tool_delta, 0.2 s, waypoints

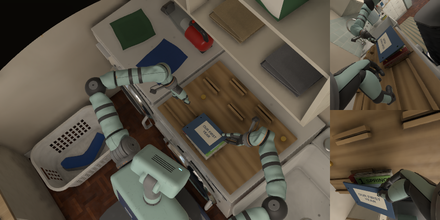R 54 1536 469, -94 11 32, 5 98 -19, 0, tips 15 33 104, 20 43 106, 5 44 106. L -129 1539 651, -1 100 0, -84 -1 54, 18, tips 14 -18 90, 14 -61 91, 6 -36 63. Base. Camera 2485, -12 92 36, 99 13 0

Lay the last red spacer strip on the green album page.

R501509500501500498500t505529483i496483492m499490494 L500500500500500500501t500500500i500500500m500500499 B500500500
